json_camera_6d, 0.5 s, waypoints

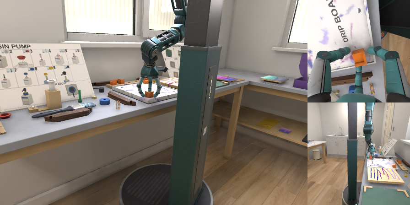R -23 -47 1073, -3 95 32, -5 32 -95, 50, tips 0 -33 152, 29 17 152, -29 17 152. Base. Camera 1086, 5 -95 -31
{"arm": {"position": [-0.023, -0.047, 1.073], "rotation": [0.998, 0.047, -0.032, -0.046, 0.322, -0.946], "gripper": 0.050, "thumb": [0.000, -0.033, 0.152], "index": [0.029, 0.017, 0.152], "middle": [-0.029, 0.017, 0.152]}, "base": [0.000, 0.000, 0.000]}

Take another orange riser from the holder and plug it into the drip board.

{"arm": {"position": [-0.050, -0.097, 1.060], "rotation": [1.000, 0.002, -0.006, -0.007, 0.389, -0.921], "gripper": 0.052, "thumb": [0.000, -0.034, 0.153], "index": [0.029, 0.017, 0.153], "middle": [-0.030, 0.017, 0.153]}, "base": [0.000, 0.000, 0.000]}
